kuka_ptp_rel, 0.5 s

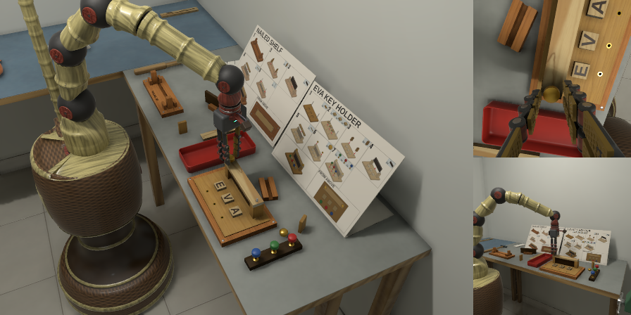R joints 47 8 27 80 0 65 -151, 432 -429 121, 0 0 -100, -97 -24 0, 33. Torso joints 98. Base. Camera 14 -1397 1073, 30 67 -68, 91 -42 0

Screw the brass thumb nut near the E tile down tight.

PTP_REL {A1 0.05, A2 -0.92, A3 2.19, A4 -1.72, A5 0.01, A6 0.60, A7 -7.88}
GRIP(0.2)
